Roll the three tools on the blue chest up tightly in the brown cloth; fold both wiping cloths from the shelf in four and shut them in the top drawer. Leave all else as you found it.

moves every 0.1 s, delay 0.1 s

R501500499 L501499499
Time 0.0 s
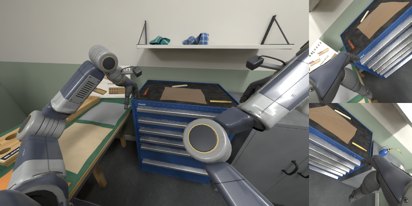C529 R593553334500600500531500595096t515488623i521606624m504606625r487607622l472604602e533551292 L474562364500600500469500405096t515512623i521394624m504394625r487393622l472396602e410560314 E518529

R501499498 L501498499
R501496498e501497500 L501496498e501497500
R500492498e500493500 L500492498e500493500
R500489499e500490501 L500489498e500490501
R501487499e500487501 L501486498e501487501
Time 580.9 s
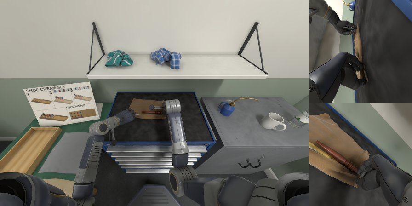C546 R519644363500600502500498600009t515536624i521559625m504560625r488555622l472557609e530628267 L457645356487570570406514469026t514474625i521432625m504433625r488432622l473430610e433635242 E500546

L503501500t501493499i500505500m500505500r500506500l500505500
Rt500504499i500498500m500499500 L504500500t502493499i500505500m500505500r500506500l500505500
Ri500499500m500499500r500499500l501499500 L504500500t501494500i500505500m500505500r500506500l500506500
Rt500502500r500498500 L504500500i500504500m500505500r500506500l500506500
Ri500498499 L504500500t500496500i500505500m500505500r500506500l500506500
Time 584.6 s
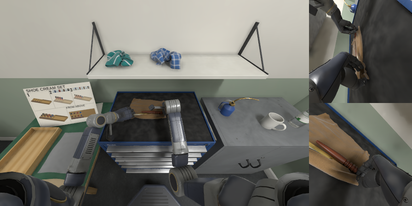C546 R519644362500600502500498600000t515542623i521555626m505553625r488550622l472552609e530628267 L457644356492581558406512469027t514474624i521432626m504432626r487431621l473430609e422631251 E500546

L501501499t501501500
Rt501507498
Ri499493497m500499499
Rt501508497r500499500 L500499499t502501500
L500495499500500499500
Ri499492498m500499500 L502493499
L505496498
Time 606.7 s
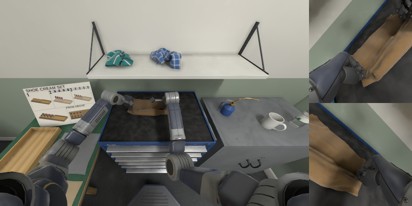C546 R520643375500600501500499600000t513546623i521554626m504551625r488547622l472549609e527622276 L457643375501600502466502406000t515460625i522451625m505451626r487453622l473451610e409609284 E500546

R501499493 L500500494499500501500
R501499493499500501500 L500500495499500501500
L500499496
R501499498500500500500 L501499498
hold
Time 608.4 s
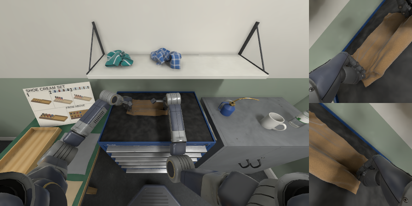C546 R521643373500600500500500600000t513546623i521554626m504551625r488547622l472549609e528623275 L456643373500600500466500406000t515460625i522451625m505451626r487453622l473451610e409610283 E500546

hold
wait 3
R501499499502494501500 L500499499t502479492i498511495m500505497
R502499499503488502500 L500498499t501486495i498505498m500500499r500496500l499496500
R502500498504487502500 L500497499t500500498i499494500m499491499r500490500l499491501
R502500498504487502500 L500497499t500510499i499493499m500488500r500485501l499485501
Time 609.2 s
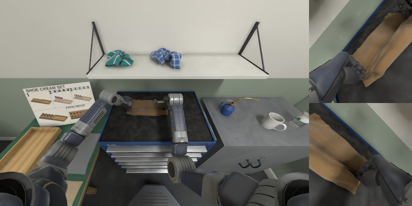C546 R521643373498600503489497599000t513546623i521554626m504551625r488547622l472549609e530625274 L456643373500600500466500406000t515459625i522449626m504450625r487451622l472449609e408610283 E500546

R502499499504487502500 L500495499t500512500i499488500m500487500r500490500l500485500
R501500499504487503500e503500501 L500492498t500511500i499487499m500491500r500491500l501492499
R501500499503486503500 L501485496503499498500t500505500i500492500m500496500l501496499
R501499498504486502500 L502479493507497497500t500501500i500498500
R501499498504487502500 L504482490509496498500
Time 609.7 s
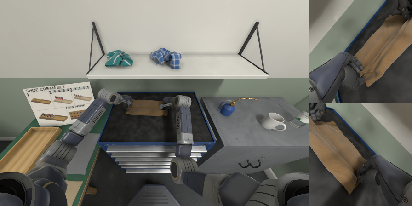C546 R522644373492599509464489593000t513546623i521554626m504551625r488547622l472549609e533626274 L455638373502600504467504406021t515471624i521434625m504435625r487435622l473434609e407610280 E500546

R501499498504487502500 L507488487508496498500
R501500499503487503500 L515493485507496498500
R502501499503487503500 L521495484507496498500
R502500499504487502500 L525496484506496499500e509512491
R501499499504487502500 L526497484505497499500
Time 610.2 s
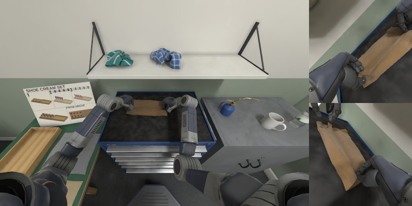C546 R522644373486598513442481579000t513546623i521554626m504552625r488547622l472549609e536626276 L463633366505598519475519405020t515471624i521436625m504435625r487435622l473433609e411618273 E500546

R501499499504486502500 L526498484504497499500
R501499499503486503500 L526499485504497499500
R501500499503487503500 L526499485505497499500
R501500499504487502500 L527499485505497499500
R501499499504487502500 L527500486505496499500
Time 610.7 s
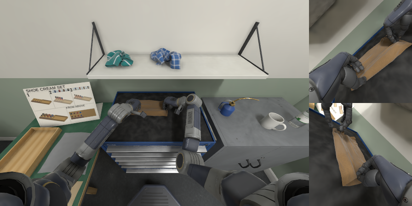C546 R521644373478596515425473560000t513546623i521554626m504552625r488547622l472549609e539624281 L477632358505596528482529406020t515471624i521436625m504435625r487435622l473433609e419625269 E500546

R501499499503488502500 L526500486505496500500e514507499
R501499499502493502500 L526501486505497500500e513505501
L526501487505497500500
L527502487505497500500
L527502488505497500500
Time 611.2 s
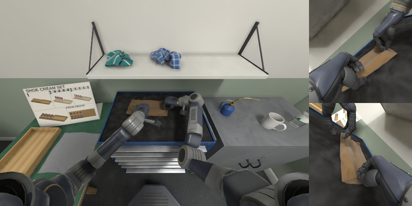C546 R521643373473595516418469548000t513546623i521554626m504552625r488547622l472549609e541622284 L491632352503593538488538408020t515471624i521436625m504435625r487435622l473433609e427629269 E500546

R500500499 L527502488504496500500
L525502490504497500500
L515501494503498500500
L505501497
hold
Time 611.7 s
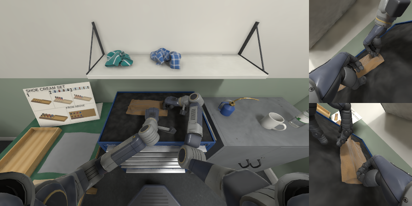C546 R521643373473595516418469548000t513546623i521554626m504552625r488547622l472549609e540622284 L503633347501590544493544410020t515471624i521436625m504435625r487435622l473433609e434629271 E500546

hold
hold
hold
Lt504498500i500496501m500499500
Lt527487497i502475501m500488503r500495501l499499500
Lt546468485i504449492m499455503r498473503l496489500
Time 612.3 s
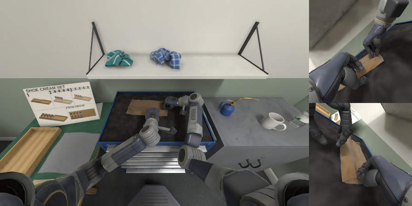C546 R521643373473595516418469548000t513546623i521554626m504552625r488547622l472549609e541622284 L503634347501590544493544410021t517470624i521433626m504435625r487435622l473433609e434629271 E500546

Lt546452469i505437479m500427488r496443493l493476497
Lt522444458i504447472m500430476r496433478l488454483
Lt496453463i502471479m501456474r498453478l490457478
Lt489471476r499479485l495471481
Lt490489492i500496495m501493493r499491491l500489490
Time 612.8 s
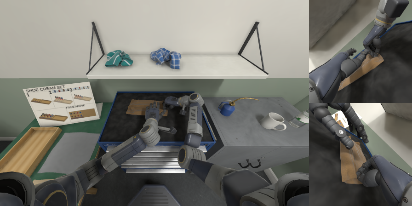C546 R521643373473595516418469548000t513546623i521554626m504552625r488547622l472549609e541622284 L503634347501590544493544410032t564403579i526360600m504351606r483362605l460385593e434629271 E500546

Lt494497500r499494494l501496495
Lt497499500m500499499
Lt517508498i500500501
Lt516507498i500500501r500498498l500500501
Lt516508498i501500500r500498497
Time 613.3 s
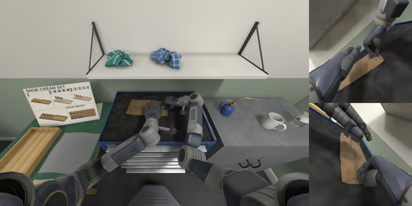C546 R521643373473595516418469548000t513546623i521554626m504552625r488547622l472549609e541622284 L503634347501590544493544410033t564400574i526357597m504347602r482355597l460378585e434629271 E500546

Lt515509497i500500499r500498497l500500501
Lt514509497r500498497l500500499
Lt513510497r500498497l500499499
Lt513511497i500500501
Lt513512496i500501501
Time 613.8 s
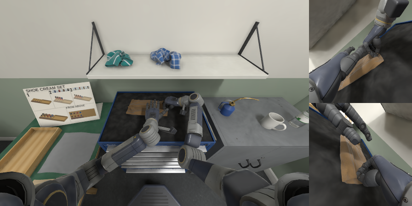C546 R521643373473595516418469548000t513546623i521554626m504552625r488547622l472549609e541622284 L503634347501590544493544410046t586413570i527357596m504347602r482355598l460377585e434629271 E500546

Lt513513495i500500501r500498497l499499499
Lt512513495l499498498
Lt512514495i500499499r500498497
Lt511515495
Lt509515494r500498497l500501500
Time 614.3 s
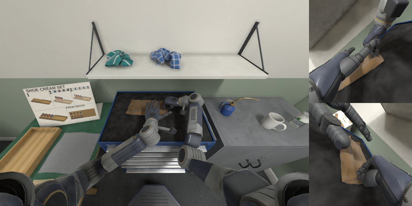C546 R521643373473595516418469548000t513546623i521554626m504552625r488547622l472549609e541622284 L503634347501590544493544410066t605433563i526357597m504347602r483356599l460375583e434629271 E500546

Lt508514494l500501501
Lt507515493l500502502
L499499499t507516492r499498497
Lt506516492
Lt506516491
